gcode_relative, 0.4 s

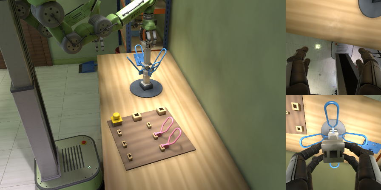R 596 -55 1123, 0 0 -100, -12 99 0, 47, tips 19 -32 146, 18 31 146, -18 32 146, -18 -32 146. L 341 188 1045, 0 0 -100, 0 -100 0, 126, tips 18 74 147, 18 -74 147, -18 -74 147, -18 74 147. Base. Camera 102 -1337 1737, 28 76 -59, 94 -33 1

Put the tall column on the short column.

T1 G91 G1 X-0.7 Y-0.8 Z-3.5 A0.0 B0.0 C0.0 S32.3
